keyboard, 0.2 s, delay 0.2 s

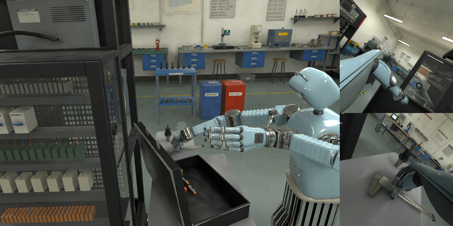R 31 802 1376, 0 100 1, -26 -1 97, 30, tips 16 67 126, 25 114 127, 6 114 127, -11 109 122, -28 112 106. L 158 357 729, -78 16 60, 62 31 72, 108, tips 16 -23 126, 25 -155 127, 7 -155 127, -11 -156 122, -28 -156 103. Camera 817, -1 37 93, 100 2 0

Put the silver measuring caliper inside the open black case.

R> r10 s2 x16 thumb 0 1 -1 index 0 -1 -1 little 0 -1 0
